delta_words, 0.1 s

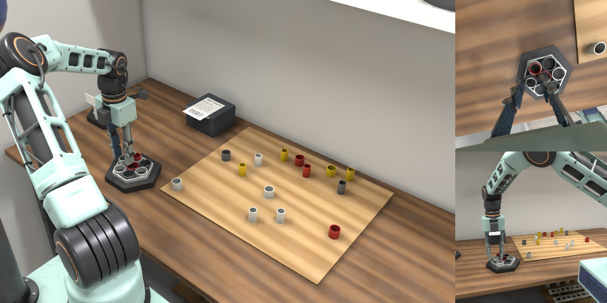R -286 845 1107, 0 100 0, 77 0 -64, 39. Base. Camera 907, 1 60 80, 100 -1 0

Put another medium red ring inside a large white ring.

R right 4 up 10 near 1 B500500500
